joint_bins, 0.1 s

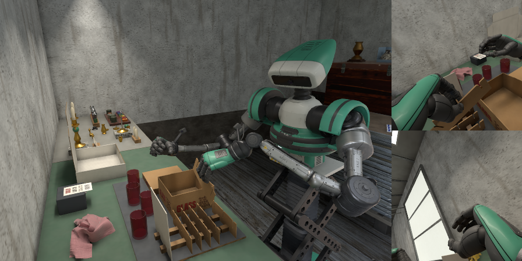R joints 31 30 -11 83 141 -41 -36, 608 -167 272, 18 98 1, 79 -15 60, 22, tips 15 28 124, 21 65 126, 4 66 125, -12 66 122, -27 68 109. L joints 58 38 -48 115 45 -64 52, 536 11 220, 13 -43 -89, -94 24 -25, 0, tips 16 -39 124, 21 -54 126, 4 -51 125, -13 -48 122, -28 -49 109. Torso joints 250. Base. Camera 975 748 651, -46 -84 -29, -87 49 -2

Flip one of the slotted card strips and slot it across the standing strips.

128 128 128 128 128 128 128 59 128 128 128 128 128 128 128 128 128 128 128 128 128 128 128 123 126 133 123 135 143 124 0 127 128 128 128 128 128 128 128 128 128 128 128 128 128 128 128 128 128 128
